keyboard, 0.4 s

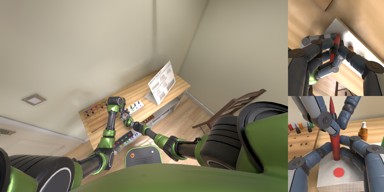R -199 874 373, -53 11 84, 85 0 53, 8, tips 0 -13 145, 12 12 146, -12 12 146. L -200 830 381, -5 99 -11, 30 12 94, 8, tips 0 12 145, 12 -13 147, -12 -13 147. Base. Camera 940, 0 84 54, 100 0 0

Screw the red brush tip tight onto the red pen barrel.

R> x8 L> e1 x8 thumb 0 -7 -3 index 0 8 -3 middle 0 5 -3
